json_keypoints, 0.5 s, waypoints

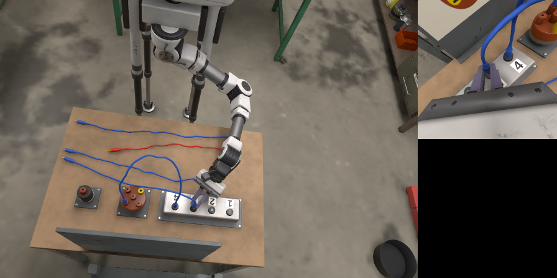R 783 182 111, 66 -41 -63, -54 -84 -2, 13. Base. Camera 1092 66 1256, -45 11 -88, -7 98 16
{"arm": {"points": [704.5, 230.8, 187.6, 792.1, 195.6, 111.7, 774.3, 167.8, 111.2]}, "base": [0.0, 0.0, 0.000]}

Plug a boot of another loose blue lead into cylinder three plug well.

{"arm": {"points": [704.4, 230.9, 188.0, 788.5, 190.2, 112.0, 777.7, 173.4, 111.7]}}
